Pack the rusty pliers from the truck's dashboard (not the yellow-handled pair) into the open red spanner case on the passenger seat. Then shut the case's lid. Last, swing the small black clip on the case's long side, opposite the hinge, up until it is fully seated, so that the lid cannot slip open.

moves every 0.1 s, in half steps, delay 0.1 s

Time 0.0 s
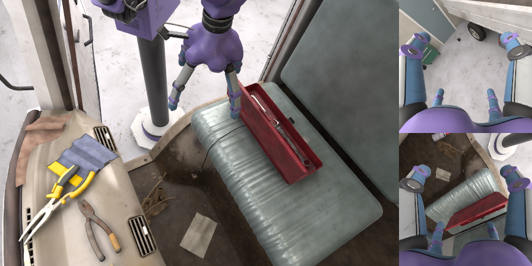C560 R514619353500600500577500563196t500390679i609500679m500609679r391500679 L615583646583554515527485405195t500610679i610500679m500390679r390500679

hold
Ri503500499r497500499
Ri513500494r487500494
Ri523500489r477500489
Ri526500486r474500486
Ri522500486r478500486
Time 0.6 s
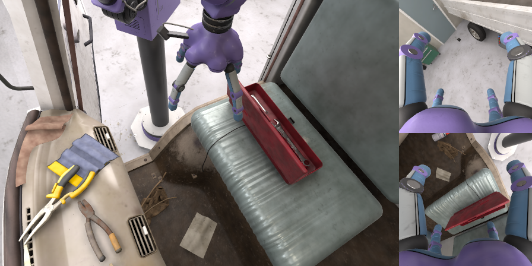C560 R514619353500600500577500563196t500390679i626500672m500609679r374500672 L615583646583554515527485405195t500610679i610500679m500390679r390500679

Ri516500488r484500488
hold
hold
R501500502t500501500m500499500
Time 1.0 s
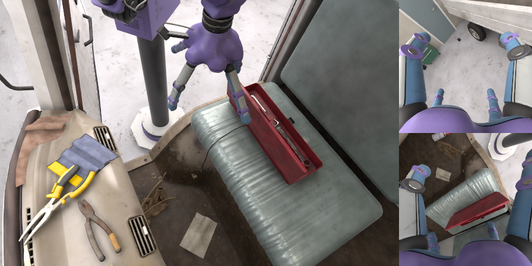C560 R514619353500600500577500563196t500390679i646500658m500609679r354500658 L615583646583554515527485405195t500610679i610500679m500390679r390500679

R507506511492494500500t500512500m500488500
R517512522484490499500
R527518535478484498500t500511500m500489500
R533526543475480493500t500506499m500490499
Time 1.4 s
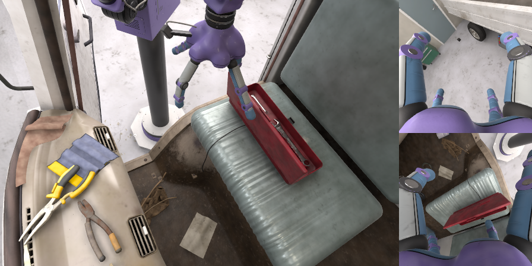C560 R517621356500600492574505567177t500401679i646500657m500598679r354500657 L615583646583554515527485405195t500610679i610500679m500390679r390500679

R538532549477478487500t500505500m500496500
R538534553480476482500t500505500m500496500
R540538556482474478500t500499501m500494501r501500500
R539542559484474476500t500509502i497500503m500477501r503500503
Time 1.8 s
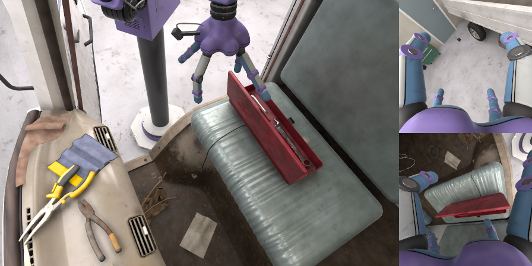C560 R525627365512596476563511577164t500408679i646500658m500592679r354500658 L615583646583554515527485405195t500610679i610500679m500390679r390500679

R536544561484474476500t500502500i499500500m500499500r500500499
R536544561484474476500t500510500i499500501m500490500r501500501
R536546561484476476500t500498499i502500498m500511499r499500499
R536550563484476476500t500498499r495500496
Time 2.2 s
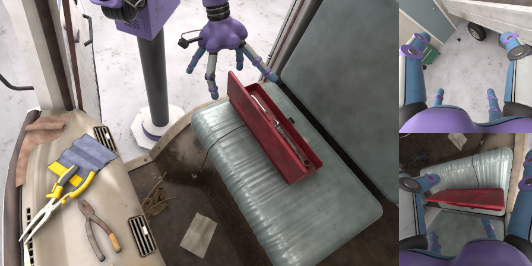C560 R534636378531589468549513586147t500414680i645500658m500581680r358500661 L615583646583554515527485405195t500610679i610500679m500390679r390500679

R534558560484476476500m500509499r495500496
R534568554483476478500i502500498r498500498
R526576539480476484500
R518580522477478493500r500500499
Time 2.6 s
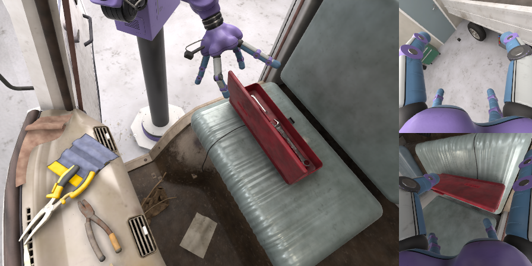C560 R541649389549579464537519591159t500411679i643500660m500589679r355500658 L615583646583554515527485405195t500610679i610500679m500390679r390500679

R514576508475480499500r497500497
R511568497474480503500
R508552494477484501500
R504538493481488501500
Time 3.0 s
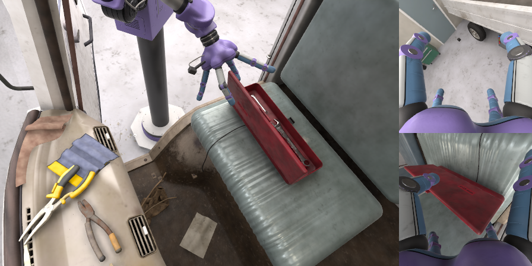C560 R544664390555572458523535591159t500411679i644500660m500589679r357500660 L615583646583554515527485405195t500610679i610500679m500390679r390500679

R503520497489494501500
R502508499
hold
hold
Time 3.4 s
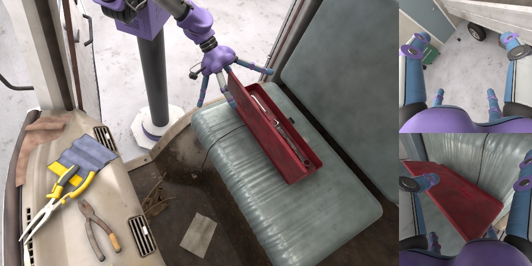C560 R545667389557569455520541589159t500411679i644500660m500589679r356500660 L615583646583554515527485405195t500610679i610500679m500390679r390500679

R495508496501504498500
R491516495499508498500
R490522493499510496500
R490522493499510498500
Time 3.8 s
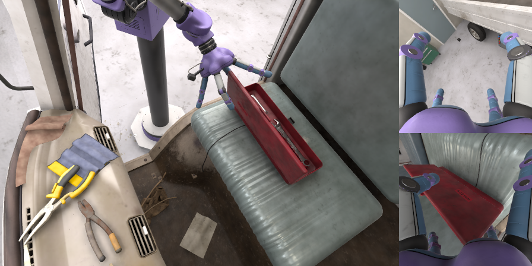C560 R544669388556568453523541588159t500411679i644500660m500589679r356500660 L615583646583554515527485405195t500610679i610500679m500390679r390500679

R484518489496510501500
R481510488492506506500
R479504487491504510500
R478502483488502511500
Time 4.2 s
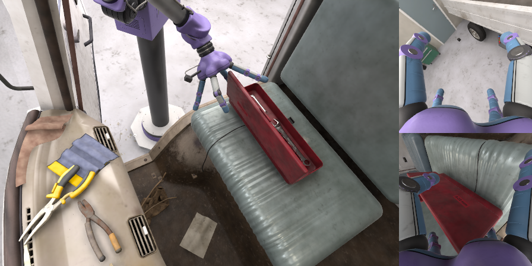C560 R541672386552567448528544585160t500411679i644500660m497590679r356500659 L615583646583554515527485405195t500610679i610500679m500390679r390500679

R476500482488502513500m505499500
R474500482487502515500
R473498477485502516500m506499500
R474498476485502516500m506498500
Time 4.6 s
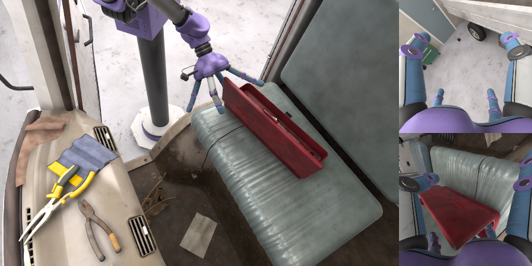C560 R536672382545567441525554581161t500411679i644500660m497591679r356500659 L615583646583554515527485405195t500610679i610500679m500390679r390500679

R474498476487504517500m506498500
R474496474487504517500
R475494472486504519500m505498501
R476492470486504519500m504497501
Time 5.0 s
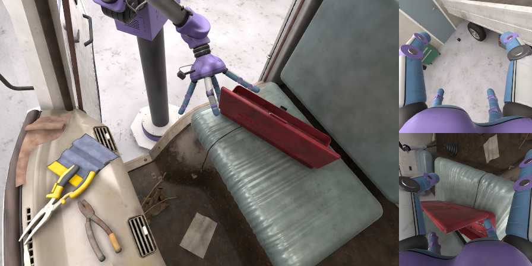C560 R530672377536566434520564574160t500411679i644500660m502591678r356500659 L615583646583554515527485405195t500610679i610500679m500390679r390500679

R478490468487506517500m501497501
R478490468489506517500m498499500
R479490471489506517500m496501500
R483492474490506514500
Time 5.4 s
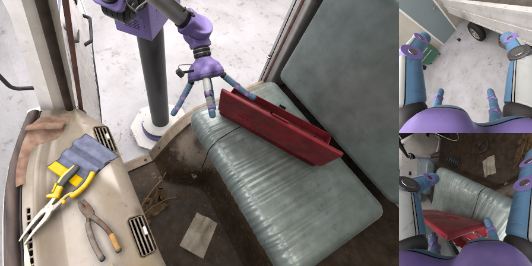C560 R525669370525564427513572568158t500411679i644500660m503588679r356500659 L615583646583554515527485405195t500610679i610500679m500390679r390500679

R490496485493504508500
hold
hold
hold
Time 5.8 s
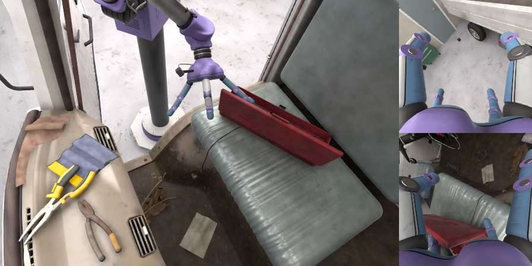C560 R523669367521562425511575565159t500411679i644500660m500589679r356500659 L615583646583554515527485405195t500610679i610500679m500390679r390500679

R500496513509502497500
R498494527521504494500
R497492537529508492500
R499494539532510491500
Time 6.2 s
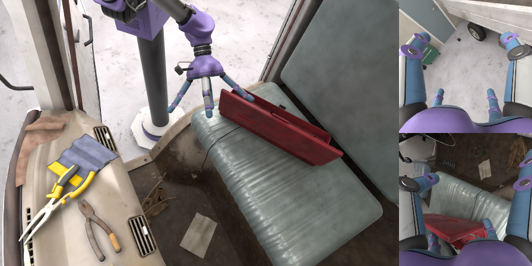C560 R523668371521568430514569571159t500411679i644500660m500589679r356500659 L615583646583554515527485405195t500610679i610500679m500390679r390500679

R501494540534514491500
R501494540534516489500
R503494538534516489500
R504496537534518491500
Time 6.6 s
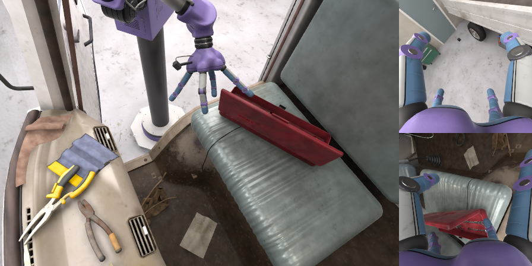C560 R522667380520582446527549583159t500411679i644500659m500589679r356500659 L615583646583554515527485405195t500610679i610500679m500390679r390500679

R504496537534520491500
R504496537533520493500
R504496537533520493500
R506496537533520495500
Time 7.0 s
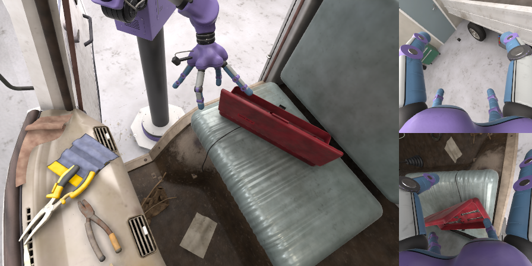C560 R523667388518591463541527587159t500411679i644500659m500589679r356500659 L615583646583554515527485405195t500610679i610500679m500390679r390500679

R507494540531522495500
R507496540531522495500
R507496540532522497500
R509496540534522498500
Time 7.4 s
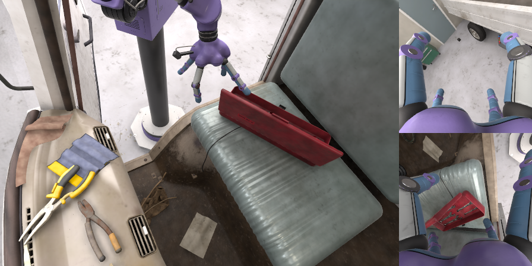C560 R524666396517596479554508584159t500411679i644500659m500589679r356500659 L615583646583554515527485405195t500610679i610500679m500390679r390500679

R509496540532522499500
R509496538532522499500
R512496537531524501500
R513496535530524503500
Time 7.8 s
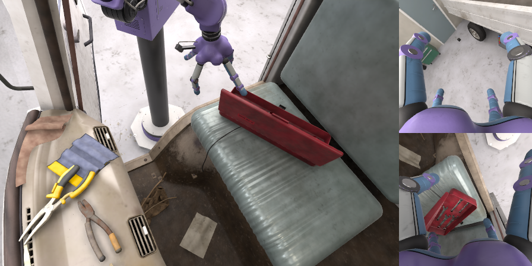C560 R526665407517599501569487571159t500411679i644500659m500589679r356500659 L615583646583554515527485405195t500610679i610500679m500390679r390500679

R513496533530524505500
R516498530530524505500
R517500526530524505500
R518500522529524507500
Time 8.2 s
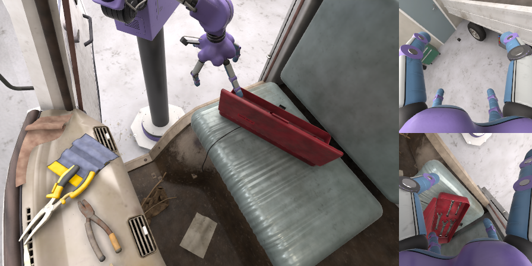C560 R529664414515597519581477553159t500411679i644500659m500589679r356500659 L615583646583554515527485405195t500610679i610500679m500390679r390500679

R519500520529524509500
R520502516528522510500
R521504515528522510500
R521506513528524512500
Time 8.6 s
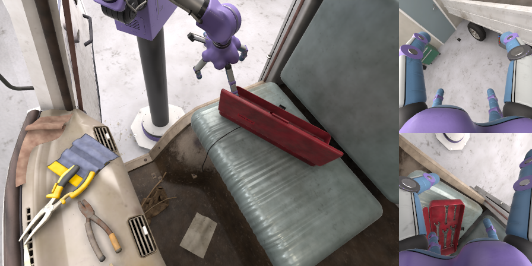C560 R533664419513592536591474533159t500411679i644500659m500589679r356500659 L615583646583554515527485405195t500610679i610500679m500390679r390500679

R524506509528524512500
R527508506527522514500
R526510504525520514500
R522510502523518513500
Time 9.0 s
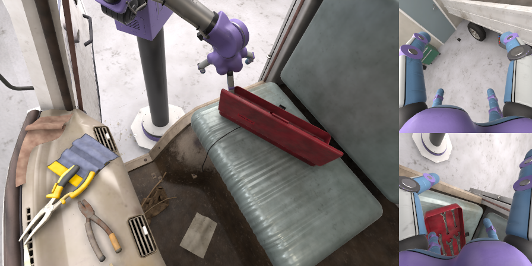C560 R538666421512585552597479512159t500411679i644500659m500589679r356500659 L615583646583554515527485405195t500610679i610500679m500390679r390500679

R518508501520516510500
R515508500517512507500
R509504498
hold
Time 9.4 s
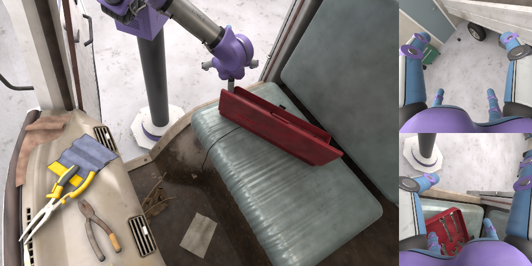C560 R542667422511578562599486500159t500411679i644500659m500589679r356500659 L615583646583554515527485405195t500610679i610500679m500390679r390500679

hold
hold
hold
R500516500
R499530502
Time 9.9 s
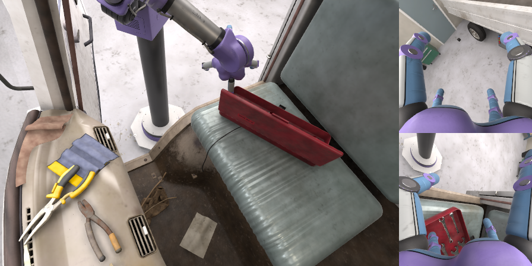C560 R542667422512578562599485500159t500411679i644500659m500589679r356500659 L615583646583554515527485405195t500610679i610500679m500390679r390500679

R499540502499500502500
R499540502
R494532500499500504500
R486522498498500508500
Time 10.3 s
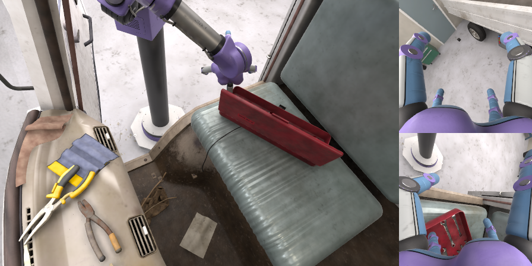C560 R542673422511578562599486500159t500411679i644500659m500589679r356500659 L615583646583554515527485405195t500610679i610500679m500390679r390500679

R482512497495498509500
R480506496495498509500
R475502495497496512500
R468502495498494514500
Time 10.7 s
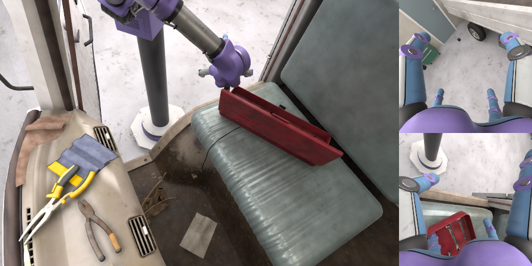C560 R539678421506580560600492501159t500411679i644500659m500589679r356500659 L615583646583554515527485405195t500610679i610500679m500390679r390500679

R464502494495492515500r498498498
R462504495495492515500r497496498
R461504492495494517500r497495497
R461504491495494517500
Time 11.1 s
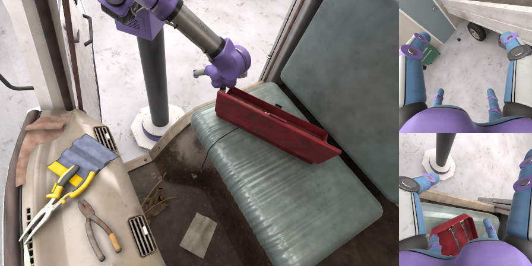C560 R532678420497581558600499507159t500411679i644500659m500589679r357504660 L615583646583554515527485405195t500610679i610500679m500390679r390500679

R464504489493494517500r498494497
R464506487493494517500
R463508485491494516500r500494500
R463508483491494516500r503494503
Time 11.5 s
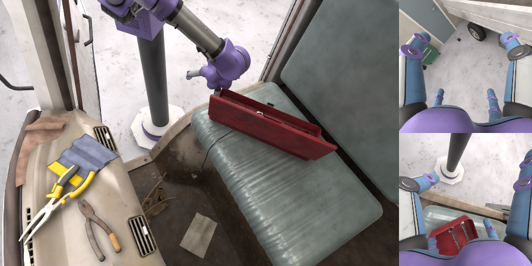C560 R524679417483582554598510514159t500411679i644500659m500589679r353502655 L615583646583554515527485405195t500610679i610500679m500390679r390500679

R465506483489494516500r503494503
R468506482489494516500r501495501
R468508480489496516500r501495501
R469508478490496514500r501495501
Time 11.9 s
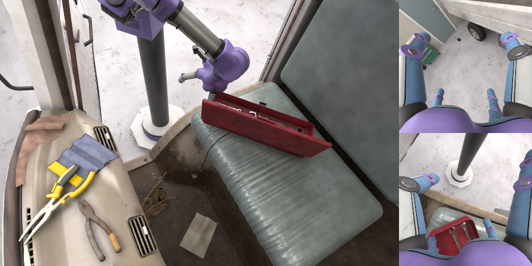C560 R516681413472584548596520520159t500411679i644500659m500589679r354500657 L615583646583554515527485405195t500610679i610500679m500390679r390500679

R475508480488496511500
R480506484491498510500r501496501
R488504490493500508500
hold
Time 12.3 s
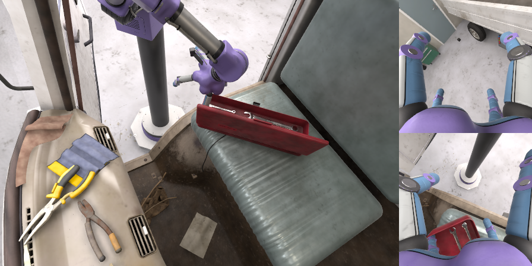C560 R511683409465584541593528524159t500411679i644500659m500589679r354499657 L615583646583554515527485405195t500610679i610500679m500390679r390500679

Rr501496501
hold
hold
R503496503498504499500t500512500i502500498m500489500r500499500
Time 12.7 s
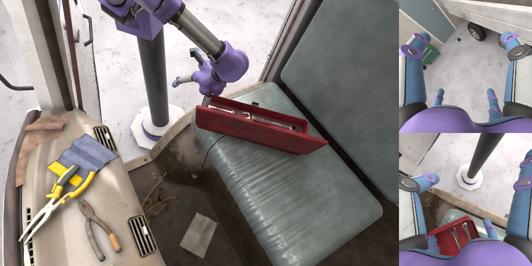C560 R510683408463584540593529524159t500411679i644500659m500589679r354499658 L615583646583554515527485405195t500610679i610500679m500390679r390500679

R507490506501504496500r500501500
R506478508503504497500m500489500r500501500
R503466509503504497500t500505500m500489500
R500452508504502499500m500489500
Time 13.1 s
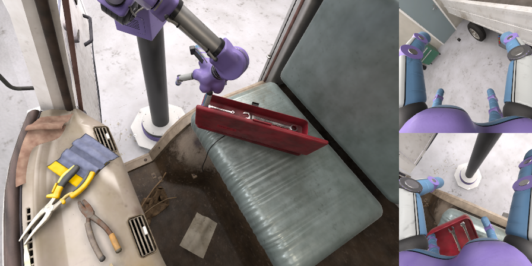C560 R511680409465584542593527523137t500422679i643500660m500578679r354500657 L615583646583554515527485405195t500610679i610500679m500390679r390500679

R496442507504500499500t500504500m500489500
R499428504498494491500t500506500m500488500
R500414500493488481500t500510500m500488500
R495402494488482476500t500511500m500488500
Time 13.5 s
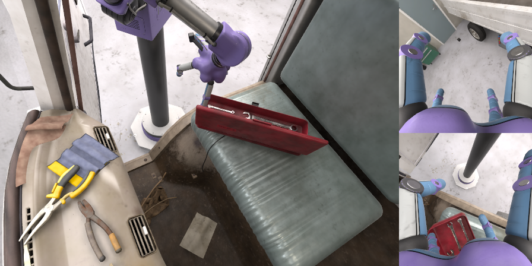C560 R511667411469586541594522525117t500428679i643500660m500565679r354500657 L615583646583554515527485405195t500610679i610500679m500390679r390500679

R488400486487480475500t500512500m500487500
R482406470485476481500t500512500m500487500
R477414451485474487500t500512500m500487496
R477432431484474497500t500512500m500487490
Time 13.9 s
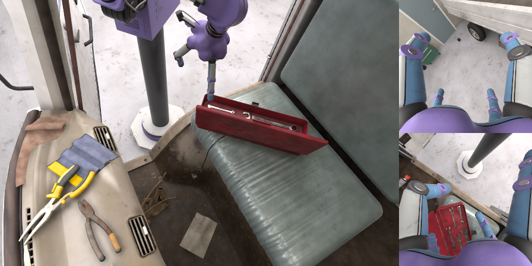C560 R509646406479594527592510539088t500443679i643500660m500550679r354500657 L615583646583554515527485405195t500610679i610500679m500390679r390500679

R477448416484474506500t500512496m500488487
R482464407486474512500t500512491m500488487
R486476400488476519500t500511489m500496493
R489486397489480524500t500512488m500496497
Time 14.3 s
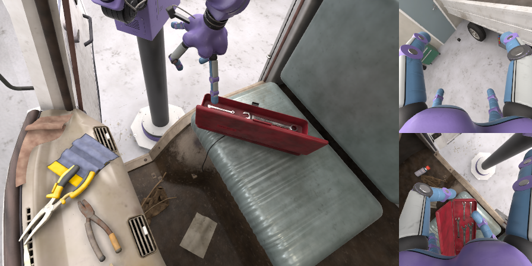C560 R504636387472595513583517554056t500459673i643500660m500534665r354500657 L615583646583554515527485405195t500610679i610500679m500390679r390500679

R491490395491482524500t500509495m500498499r501500501
R491492395493482525500t500507499i500500499m500488494r504500504
R492496393494482527500t500497502i503500497m500498499r501500500
R493498391495484525500t500498497r500500499
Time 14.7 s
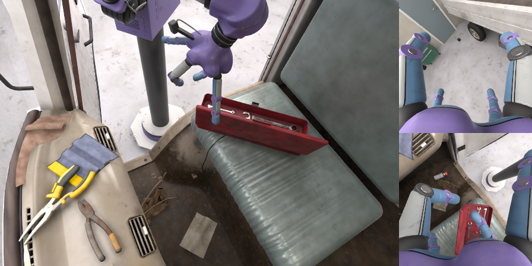C560 R501633368459591505573530562042t500469666i642500661m500530662r355500658 L615583646583554515527485405195t500610679i610500679m500390679r390500679

R493498391497484524500t500499497
R486500394502484521500t500502497m500499500
R481504394504484520500t500507497i501500499m500488494r498500498
R475504395506482516500t500501500i504500496m500501501r495500495
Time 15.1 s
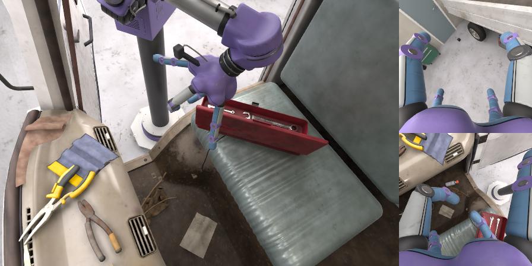C560 R498632343443583500558540570041t500468663i642500661m500529662r360500662 L615583646583554515527485405195t500610679i610500679m500390679r390500679

R468502397507482512500i503500497r494500495
R461498401507482511500t500498501i505500496
R454494403507482511500r497500497
R448490407508482509500r497500497
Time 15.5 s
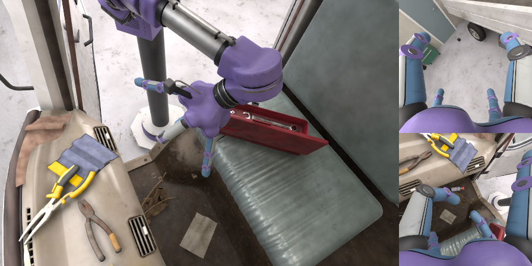C560 R491631322438578497546540579041t500469663i642500661m500530663r356500659 L615583646583554515527485405195t500610679i610500679m500390679r390500679

R444488415508482507500i504500496
R446488428507482506500
R456490445504486507500
R474494469503492505500i504500496
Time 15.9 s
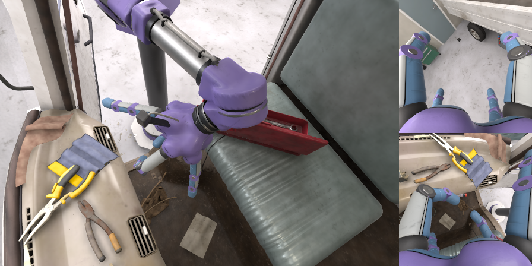C560 R480628305435576495535536587042t500469663i643500660m500530663r354500658 L615583646583554515527485405195t500610679i610500679m500390679r390500679

Ri503500497
hold
hold
Ri503500497
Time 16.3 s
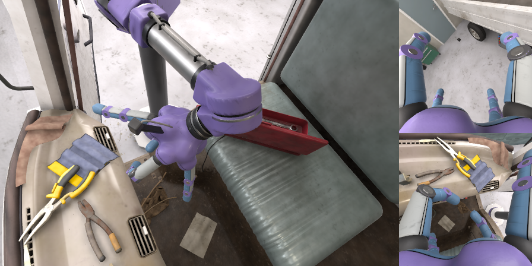C560 R478628303434575494533535588042t500469663i642500661m500530663r354500658 L615583646583554515527485405195t500610679i610500679m500390679r390500679

R486500490497500503500
R464496475494502507500
R441494460493504510500i503500497
R429494450492504514500
